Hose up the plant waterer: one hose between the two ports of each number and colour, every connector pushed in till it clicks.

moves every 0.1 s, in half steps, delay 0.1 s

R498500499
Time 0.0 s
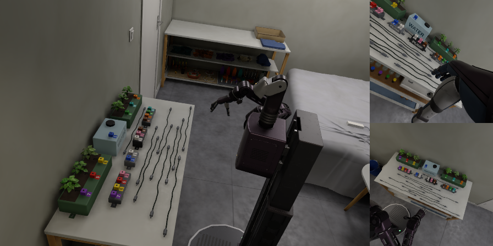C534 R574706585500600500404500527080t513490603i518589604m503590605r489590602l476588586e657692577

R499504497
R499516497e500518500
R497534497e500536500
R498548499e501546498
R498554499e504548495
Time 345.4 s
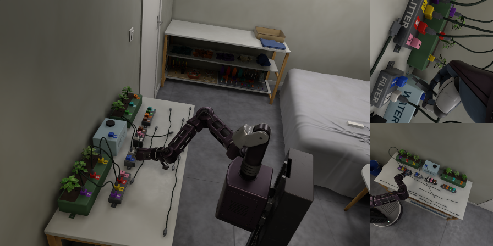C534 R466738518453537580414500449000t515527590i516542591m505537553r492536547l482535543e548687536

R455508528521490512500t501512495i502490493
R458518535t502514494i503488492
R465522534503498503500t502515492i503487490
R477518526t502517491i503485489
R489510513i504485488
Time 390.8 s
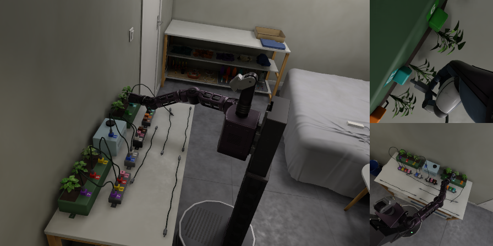C534 R435734650459515590409494459001t514526591i516541592m506538553r492537547l481535542e537702617

hold
hold
R501500498498500499500
R501500498496502500500
R501502498
R501506498
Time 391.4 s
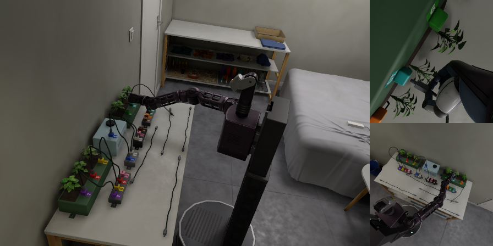C534 R435734650459516590409493460001t514526591i516541592m506538553r492537547l481535542e536702616

R501510498
R501512498
R501510496
R501514496t501511495i502490493l500500501
Rt502513494i503488492
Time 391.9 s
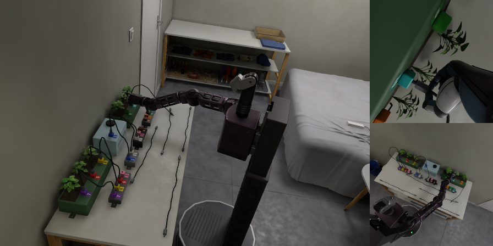C534 R435736650459516590409492460001t514526591i516541592m506538553r492537547l481535542e536704615

Rt503514493i503487490
Rt503516492i503486489
Rt504518491i504485488
Rt504519489i504483486
hold
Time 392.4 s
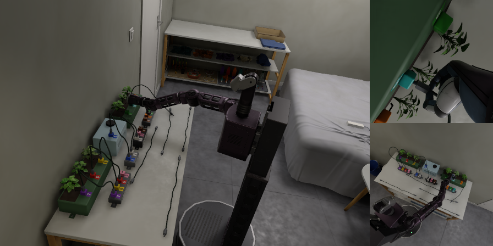C534 R435736650459516590409492460000t513527591i516541591m506538553r492537547l481535543e536704615

R501512498
R502516501
R502522501
R502520501
R503524499
R503526499
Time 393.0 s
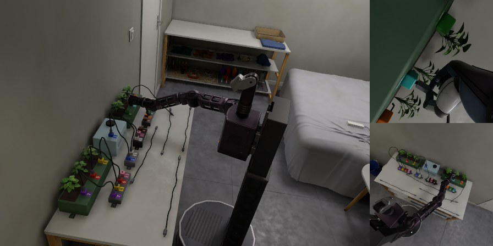C534 R435737650459516590409492460000t513527591i516541591m506538553r492537547l481535543e536705614

R501528498
R498530499499498497500
R498532499
hold
hold
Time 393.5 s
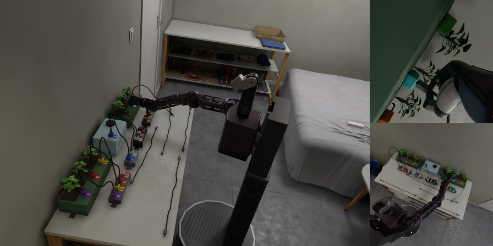C534 R435738650459515590409492460000t513527591i516541592m506538553r492537547l481535543e535706614

hold
R499532497
R497534497
R499528497
R499530497
